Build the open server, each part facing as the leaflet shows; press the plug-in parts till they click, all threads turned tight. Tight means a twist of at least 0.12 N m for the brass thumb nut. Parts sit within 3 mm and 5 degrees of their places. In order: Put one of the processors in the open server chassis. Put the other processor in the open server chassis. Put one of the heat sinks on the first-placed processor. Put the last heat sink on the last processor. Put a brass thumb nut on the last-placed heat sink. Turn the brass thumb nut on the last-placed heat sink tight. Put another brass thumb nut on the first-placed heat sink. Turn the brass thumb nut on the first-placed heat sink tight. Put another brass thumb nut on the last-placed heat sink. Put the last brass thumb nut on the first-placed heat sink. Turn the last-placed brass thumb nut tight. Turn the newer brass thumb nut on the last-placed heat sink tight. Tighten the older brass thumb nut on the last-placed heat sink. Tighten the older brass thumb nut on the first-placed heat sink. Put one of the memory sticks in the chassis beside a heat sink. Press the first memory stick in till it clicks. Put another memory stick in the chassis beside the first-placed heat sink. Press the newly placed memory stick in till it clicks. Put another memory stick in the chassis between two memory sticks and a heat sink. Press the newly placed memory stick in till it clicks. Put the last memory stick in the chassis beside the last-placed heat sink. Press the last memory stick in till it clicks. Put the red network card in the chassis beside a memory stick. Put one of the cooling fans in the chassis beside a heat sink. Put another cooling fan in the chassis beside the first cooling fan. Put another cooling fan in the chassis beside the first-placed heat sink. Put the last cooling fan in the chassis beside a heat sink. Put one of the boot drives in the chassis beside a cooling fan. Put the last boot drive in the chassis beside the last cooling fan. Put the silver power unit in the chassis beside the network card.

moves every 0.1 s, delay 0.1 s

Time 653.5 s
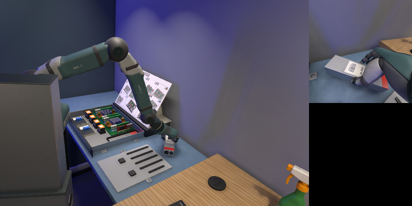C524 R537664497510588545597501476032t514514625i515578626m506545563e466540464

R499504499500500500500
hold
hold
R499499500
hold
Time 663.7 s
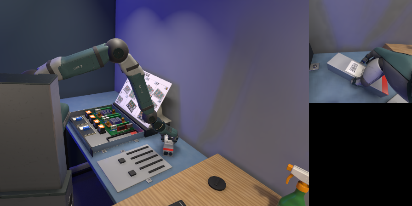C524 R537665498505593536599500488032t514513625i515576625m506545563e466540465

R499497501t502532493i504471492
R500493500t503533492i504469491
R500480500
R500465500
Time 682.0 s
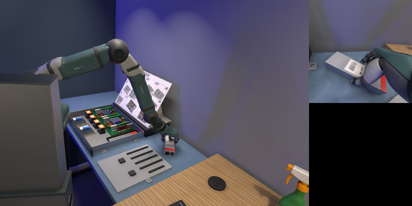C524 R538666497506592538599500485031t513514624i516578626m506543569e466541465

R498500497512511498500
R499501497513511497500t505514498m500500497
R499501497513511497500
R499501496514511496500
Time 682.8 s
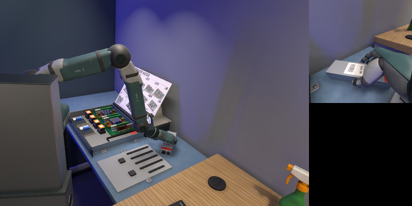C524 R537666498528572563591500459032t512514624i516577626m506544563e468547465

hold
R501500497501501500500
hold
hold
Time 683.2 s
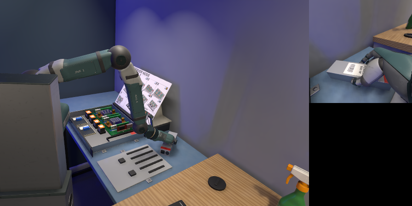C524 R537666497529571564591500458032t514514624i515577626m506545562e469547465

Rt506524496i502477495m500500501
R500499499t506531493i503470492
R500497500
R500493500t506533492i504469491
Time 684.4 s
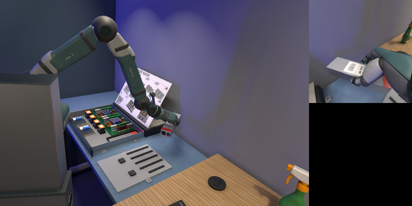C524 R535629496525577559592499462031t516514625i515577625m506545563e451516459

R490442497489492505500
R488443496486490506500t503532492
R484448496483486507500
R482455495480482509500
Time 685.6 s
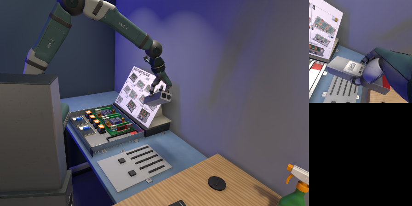C524 R511595487467594488588535532031t516515625i515577626m506545563e429499453

R480500495489475514500
R480500494490475514500
R480500494492474514500
R479500494493474515500
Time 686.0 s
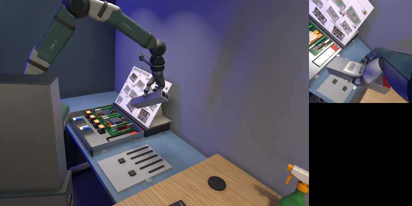C524 R502596483459582461562557555031t516515625i515577626m506545563e432501455

R479500494494475515500
R479500493495475516500
R479500493496475516500
R478500493498475517500
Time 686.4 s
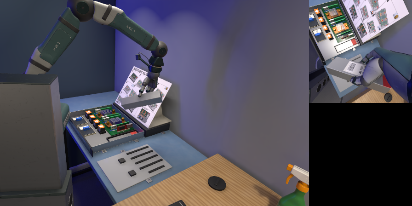C524 R493596480460570440523571567031t515515624i515578626m506545563e435504458

R478500493499475517500
R478500493500475518500
R478500493501476518500
R478499493501477519500
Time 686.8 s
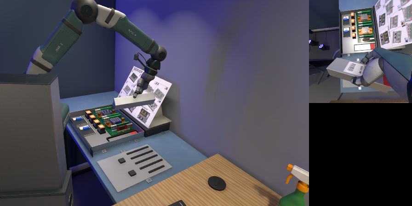C524 R484596476469561427479570568031t514515624i515578626m506545563e437505461

R477499492502478520500
R477499492503478520500
R478499491504479521500
R478499491505480521500
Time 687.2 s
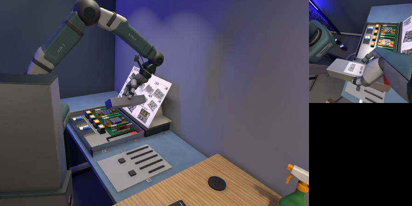C524 R473596472477557421435551556031t513515624i515578626m506545563e438507463

R478499491506480522500
R478498491507481523500
R478498491507483523500
R480499491508485522500
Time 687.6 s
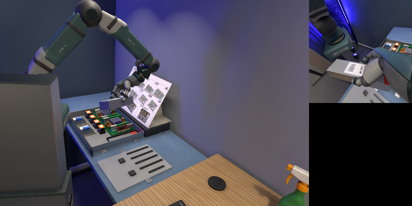C524 R465596469480559422412523541031t512515624i515577626m506545563e439508465

R484505493506489518500
R489511495504493513500
R495509498502496507500
hold
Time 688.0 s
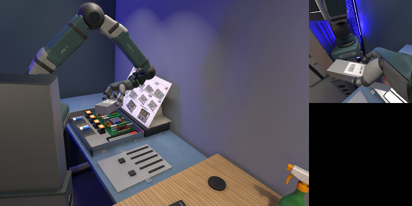C524 R460600467477561424405501530031t512515624i515577626m506545563e441511467

Rt506531492
hold
hold
hold
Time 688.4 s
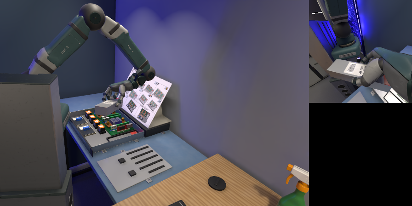C524 R460600467477561424405502530031t513515624i515577626m506545563e441511467

hold
Rt506529494i504470492
Rt506526495i503473493
Rt505523496i502476495
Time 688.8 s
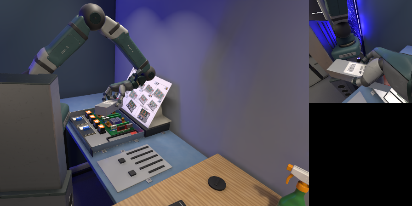C524 R460600467477561424405502530032t514514625i514577626m506545563e441511467

Rt504521496i502478495
R500498500500500500500t503520497i503479496
Rt503519497i503480496
Ri503481496
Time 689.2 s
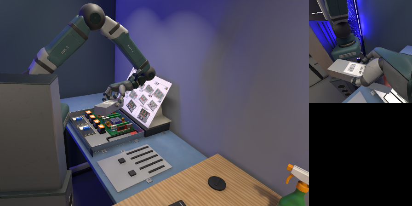C524 R460599467477561424405502530032t514514625i513577625m506545563e441511467

Rt503518497
Ri503482497
hold
Rt503517498i503483497
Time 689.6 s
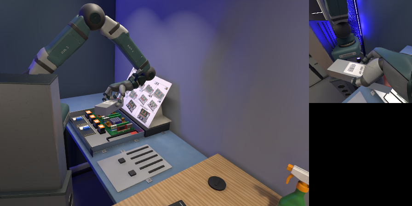C524 R460599467477561424405502530032t514514624i514577625m506545563e441511467

B500500506
B500500516
R499499500 B500500529
B500500540
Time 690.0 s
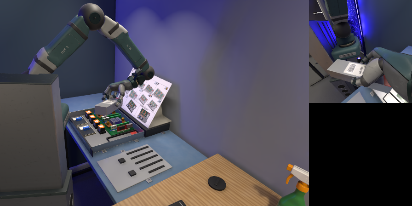C524 R458600470480561423403502526032t514513624i514577625m506545563e440511469

B500500550
B500500559
B500500566
R499498501 B500500572
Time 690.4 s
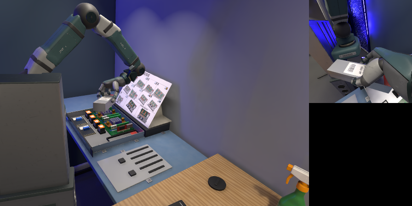C524 R449600480494561421400502509032t514513624i514577625m506545563e431511476

B500500576
B500500579
B500500580
B500500578
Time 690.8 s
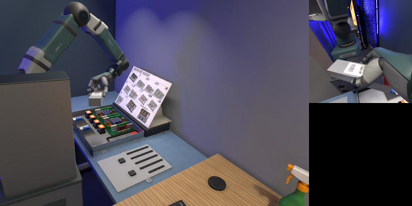C524 R435600491512561422401502486032t513513624i514577625m506545563e418511484

B500500575
B500500570
B500500564
B500500556
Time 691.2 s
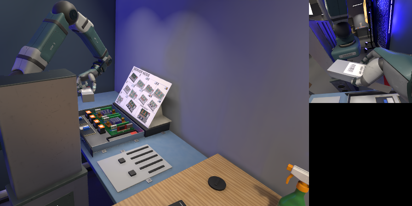C524 R420600498529561426406502465032t513513624i514577625m506545563e405511487

B500500547
B500500536
R501499500 B500500525
B500500513
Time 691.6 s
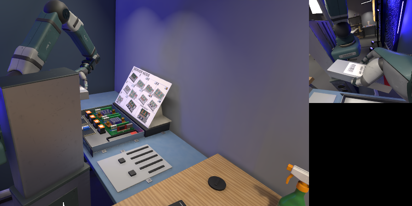C524 R411600501537561430411502455032t513514624i514577625m506545563e398511488

B501500502
R501498500 B504500493
B508500485
B512500478
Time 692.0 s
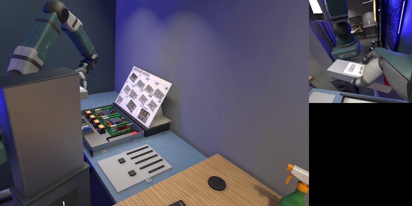C524 R411600502535561429410502457032t513514624i514577625m506545563e398511489

B516500470
B520499463
B524499456
B528499451
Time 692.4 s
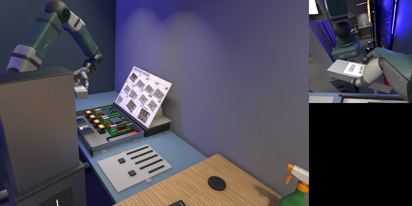C524 R413600505527561426405502467032t513514624i514577625m506545563e398511494

B532499446
R500499500 B535498439
B537498434
B539497430
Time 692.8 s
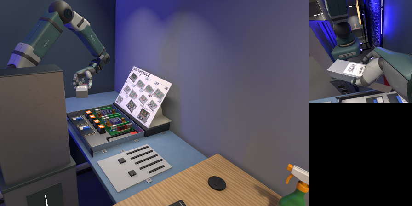C524 R416600510514561422401502483032t513514624i514577625m506545563e399511502

B542497427
B544497423
R500498501 B546497421
B547496417
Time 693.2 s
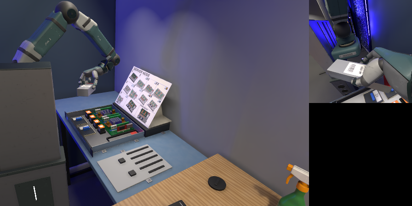C524 R421600515496561421400502506032t513514624i514577625m506545563e403511511

B548496416
B548496417
B548496417
B547496417
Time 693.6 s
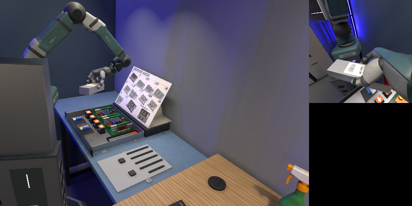C524 R428600520476561425405502531032t513514624i514577625m506545563e410511520

B547496418
B546496420
B545496422
B543496426
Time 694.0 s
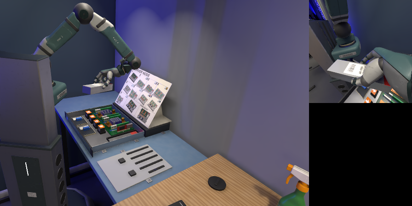C524 R435600523459561433415502553032t513514624i514577625m506545563e418511527

B541497430
B538497435
B535497439
B532497444
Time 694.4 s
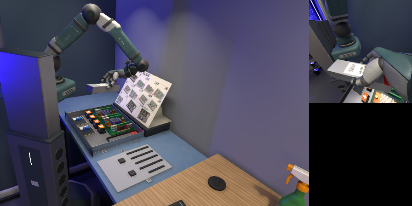C524 R442600523446561443428502570032t513514624i514577625m506545563e426511532

B529498451
B525498458
B522498463
B518498469
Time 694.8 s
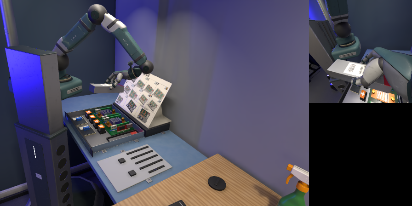C524 R447600523438561451439502579032t513514624i514577625m506545563e432511534

B514498477
R500498501 B509499484
B505499491
Rt505518498
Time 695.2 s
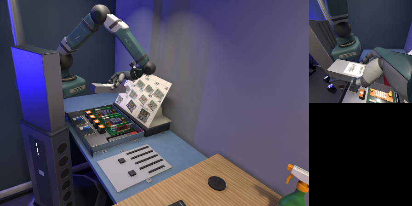C524 R449599524436561453442502582032t513514624i514577625m506545563e434511535

hold
hold
hold
hold
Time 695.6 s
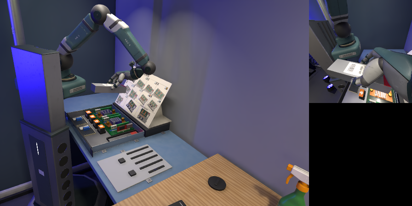C524 R449599523436561454442502582032t515514625i514577625m506545563e434511535

hold
hold
R506511498 B500500500
R512525494501501499500
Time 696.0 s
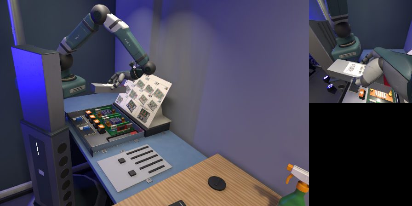C524 R449601523436561454443502582032t515514625i514577625m506545563e436512534

R518536491502501499500t502517497
R521541490502501498500
R521544491502501498500
R521544491502501498500
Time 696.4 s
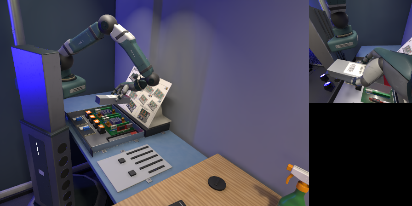C524 R457619519436564457444500583032t514514624i514577625m506545563e447525530

R521545491502500498500
R521545491502500497500
R521544491502500497500
R521543491502500498500
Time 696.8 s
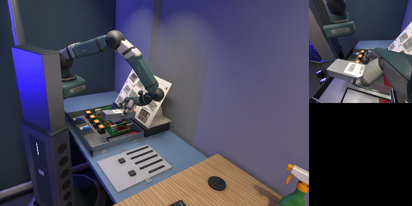C524 R466639514437567460445499584032t513514624i514577625m506545563e456544526

R519538492502500498500
R515530494
R508515497
hold
